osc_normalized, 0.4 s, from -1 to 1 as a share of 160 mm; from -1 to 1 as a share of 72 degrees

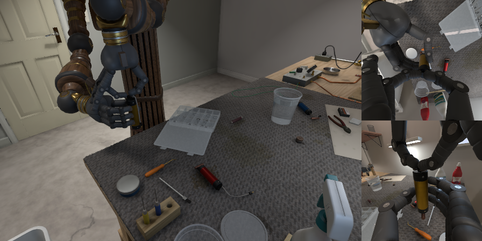R 716 88 248, 39 92 0, 92 -39 0, 22, tips 0 -20 144, 23 19 146, 0 19 146, -23 19 146. L 715 85 297, 0 1 -100, -40 92 1, 2, tips 0 12 129, 23 -92 138, 0 -8 130, -23 -92 137. Camera 1251 217 543, -85 2 -53, 5 100 -4

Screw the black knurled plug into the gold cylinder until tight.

[0.000, 0.000, 0.000, 0.000, 0.000, 0.000, 0.89, 0.000, 0.000, 0.000, 0.000, 0.000, 0.000, 0.000, 0.000, 0.000, 0.000, 0.000, 0.000, 0.000, -0.003, -0.004, 0.000, 0.000, 0.000, 0.96, 0.000, 0.023, 0.010, 0.000, 0.000, 0.000, 0.000, -0.024, 0.014, 0.000, 0.000, 0.000]
